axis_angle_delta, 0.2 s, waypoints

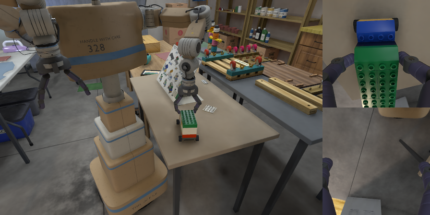R 319 -261 306, 0 0 -100, 0 100 0, 126, tips 0 -74 146, 0 74 147. L 409 218 104, 0 -1 -100, 56 83 0, 58, tips 0 38 145, 0 -37 146. Base. Camera 953 -291 604, -70 46 -54, 57 82 -3

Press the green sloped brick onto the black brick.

right position: 0.0 0.0 0.0; index: 0.0 0.0 0.0
left position: 0.0 0.0 0.1; rotation: -0.22 0.96 -0.19 0.1; gripper: 6.3; thumb: 0.0 0.4 0.0; index: 0.0 -0.4 0.0
base: 0.0 0.0 0.0
